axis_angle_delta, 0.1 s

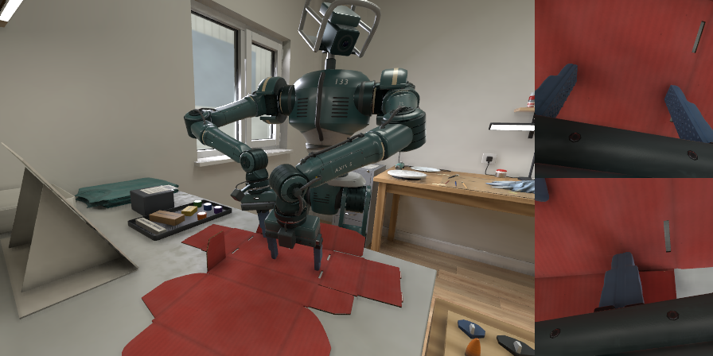R 398 -64 823, 1 21 -98, 0 -98 -21, 0. L 482 51 817, -32 0 -95, -1 100 0, 95. Base. Camera 988 218 1127, -88 -42 -22, -44 90 2

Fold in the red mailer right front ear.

right position: 0.7 -0.7 0.0; rotation: -0.99 0.13 0.00 1.1
left position: -0.4 0.1 -1.0; rotation: -0.17 0.94 0.30 0.7; gripper: 9.6
base: 0.0 0.0 0.0
